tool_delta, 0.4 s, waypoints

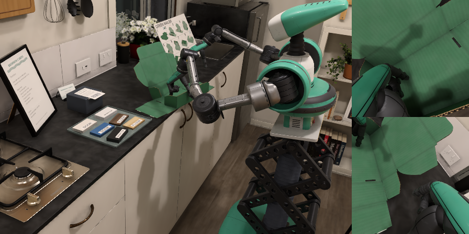R 142 636 1854, -1 100 -3, -99 -2 -14, 71, tips 15 -12 123, 15 104 124, 6 44 74, -10 41 66, -22 39 60. L 60 699 1581, 27 95 -14, 83 -31 -46, 67, tips 15 9 122, 15 -101 125, 6 -44 74, -10 -40 66, -21 -39 60. Base. Camera 1631, 3 46 89, 100 -6 0

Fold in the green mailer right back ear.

R496525547503497508499t500500500i500501500m500500500r500499501l501500500 L500499512495499500487t502499501i502509502m501500500r500501500l500500500 B500500500
